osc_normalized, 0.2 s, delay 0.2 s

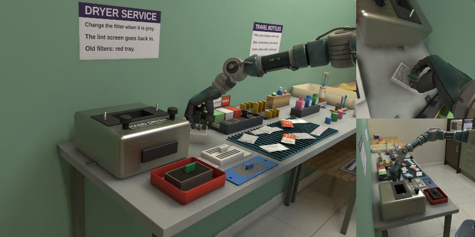R 504 -577 49, -2 0 -100, 100 8 -2, 21, tips 15 28 124, 23 64 126, 6 65 126, -10 40 66, -21 39 60. Base. Camera 404 398 372, 17 -94 -30, -98 -20 8

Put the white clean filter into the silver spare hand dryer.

[0.000, 0.000, 0.000, 0.000, 0.000, 0.000, 0.78, 0.000, 0.012, 0.000, 0.000, -0.012, 0.000, 0.000, -0.019, 0.000, 0.000, 0.000, 0.000, 0.000, 0.000, 0.000, 0.000, 0.000, 0.000]
